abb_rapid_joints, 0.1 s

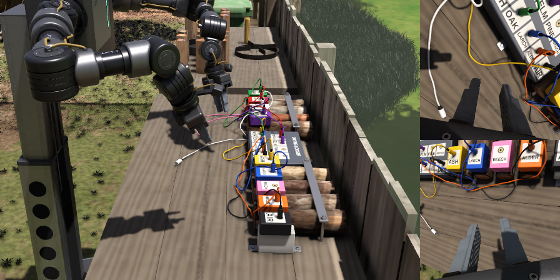R joints 70 78 -69 115 -62 5 -69, 477 -401 1145, 33 41 -85, 33 -89 -30, 27. L joints 79 22 -95 104 -68 -23 29, 520 81 1031, 24 -22 -95, 62 -71 32, 27. Torso joints 917. Base. Camera 537 -1652 1701, -3 91 -42, 100 4 0
T_ROB_R: MoveAbsJ [70.3,78.3,-69.2,115.3,-62.0,5.3,-69.0], vmax, fine, tool0;
T_ROB_R: g_MoveTo 26.5;
T_ROB_L: MoveAbsJ [79.2,22.1,-94.6,104.3,-68.4,-23.2,28.6], vmax, fine, tool0;
T_ROB_L: g_MoveTo 26.5;
Set_torso [917.5];
Set_base [0.0,0.0,0.0];

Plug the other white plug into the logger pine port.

T_ROB_L: MoveAbsJ [76.7,22.2,-92.5,105.8,-69.6,-15.9,41.4], vmax, fine, tool0;
